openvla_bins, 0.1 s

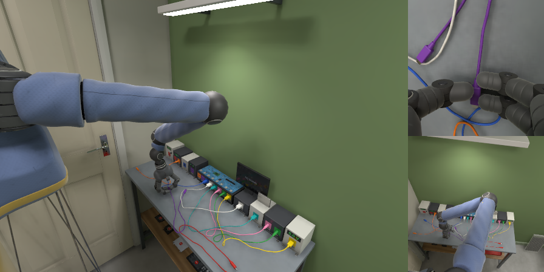R -205 320 1207, 17 85 49, -88 36 -32, 4, tips 0 -15 158, 15 10 161, -15 14 160. Base. Camera 814, 1 -91 -41

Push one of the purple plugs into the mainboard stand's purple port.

128 115 123 128 136 134 0 128 128 128 128 128 128 128 128 128 128 128 128
